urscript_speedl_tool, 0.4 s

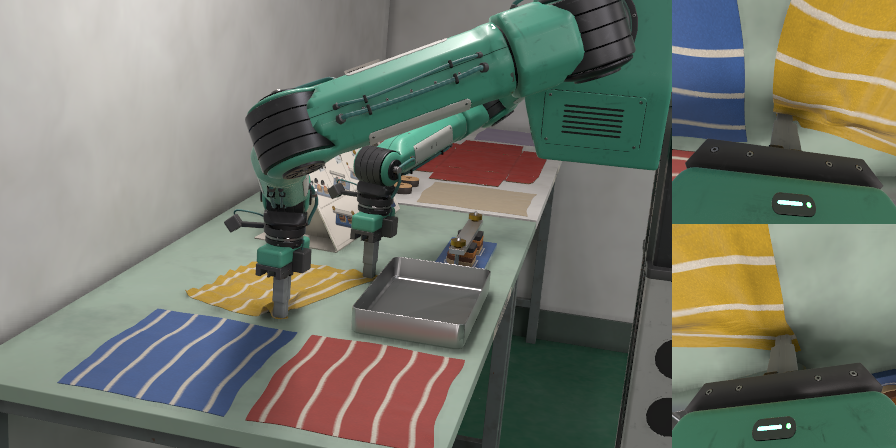R 102 600 1864, -1 100 0, 41 0 91, 0. L -57 600 1620, 0 100 1, 40 -1 92, 0. Base. Camera 614, 2 26 96, 100 -6 0

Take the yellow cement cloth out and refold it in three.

speedl(in_tool([0.035, -0.006, -0.081, 0.00, -0.01, 0.00]), a=5) # right
rq_move(210) # right
speedl(in_tool([0.000, 0.015, -0.063, 0.00, 0.00, -0.01]), a=5) # left
rq_move(213) # left
set_base([0.000, 0.000, 0.000])
